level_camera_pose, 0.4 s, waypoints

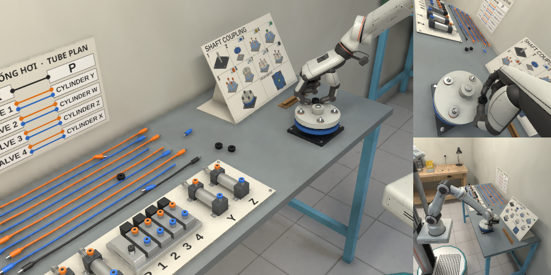R 342 805 1380, 0 100 0, -100 0 7, 15, tips 23 40 154, 28 89 156, 9 63 99, -14 59 88, -31 59 79. Base. Camera 880, -2 56 83, 100 4 0
R586701595500600500400500507015t500500500i500500500m500500500r500500500l500500500 B500500500

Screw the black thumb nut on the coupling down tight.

R586701595499600500400499507001t488511499i511490498r500500499l501500499
